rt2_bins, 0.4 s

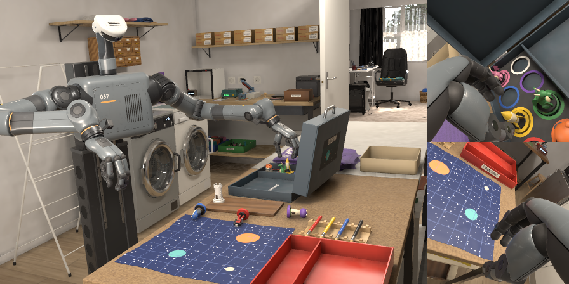R 562 -297 185, 1 -1 -100, 99 16 1, 34, tips 17 21 124, 26 72 125, 6 72 125, -13 40 67. L 413 566 87, 1 1 -100, -93 -36 -1, 44, tips 17 -17 124, 26 -77 124, 6 -78 124, -13 -40 65. Base. Camera 1761 -885 546, -77 61 -19, 63 78 -5

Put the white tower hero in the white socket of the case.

0 128 128 128 128 128 128 164 128 128 128 128 128 128 128 128 128 128 128 128 144 89 161 127 129 79 145 128 126 128 128 129 128 128 129 128 128 128 128 128 128 128
